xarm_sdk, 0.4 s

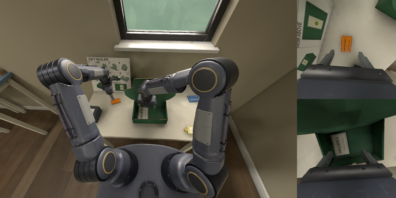R 426 38 135, 14 0 -99, -6 -100 -1, 92. L 538 329 105, 0 0 -100, -93 -36 0, 78. Base. Head 3 54. Camera 46 7 749, 58 3 -81, 6 -100 0
right.set_servo_cartesian([426.3, 38.3, 134.8, -179.6, -7.9, -3.3])
right.set_gripper_position(714)
left.set_servo_cartesian([538.0, 328.5, 104.6, 179.8, -0.1, -68.9])
left.set_gripper_position(600)
base.move(0.0, 0.0, 0.0)
head.move(3.5, 54.0)

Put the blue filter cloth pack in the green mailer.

right.set_servo_cartesian([435.9, -95.1, 142.9, -179.0, -5.5, -25.9])
left.set_servo_cartesian([538.4, 327.8, 104.8, 179.9, -0.1, -68.9])
head.move(3.4, 54.0)
